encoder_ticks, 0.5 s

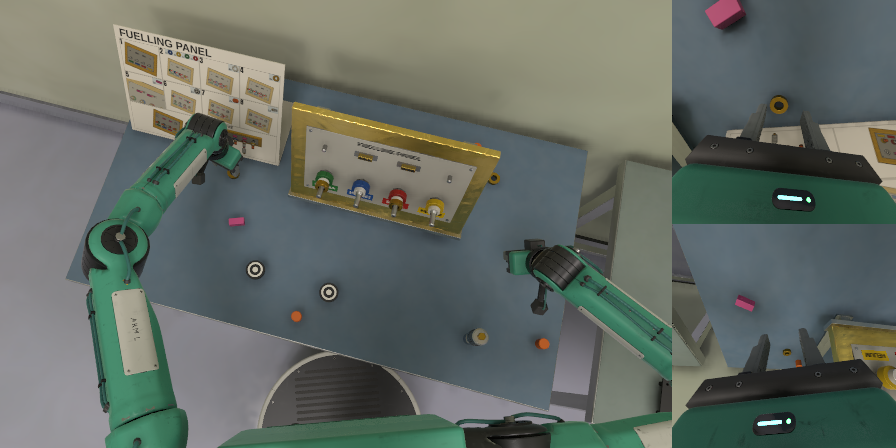R joints -3 82 -21 124 55 -60 43, 447 -442 149, 33 -1 -95, 0 100 -1, 43. L joints 80 19 -119 45 107 -60 -9, 756 240 57, 0 0 -100, 56 83 0, 50. Torso joints 807. Base. Camera 239 -5 1324, 26 -2 -97, -8 -100 0
2011,2980,1804,3460,2673,1361,2543,43,2962,2260,692,2565,3267,1360,1943,50,807,0,0,2048

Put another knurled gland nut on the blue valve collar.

2011,2981,1804,3461,2672,1361,2543,43,2911,2226,708,2498,3258,1378,1921,50,807,0,0,2048
